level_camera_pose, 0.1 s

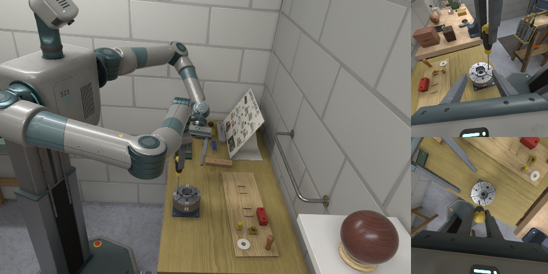R -42 787 1000, 0 100 0, 42 -1 -91, 31. L 13 846 1095, -11 61 -78, -99 0 14, 75. Camera 1043, 5 54 84, 100 -8 0
R490697500500600500542499409031 L503711524489561422401500514075

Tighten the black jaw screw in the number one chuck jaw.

R490697500500600500585500448021
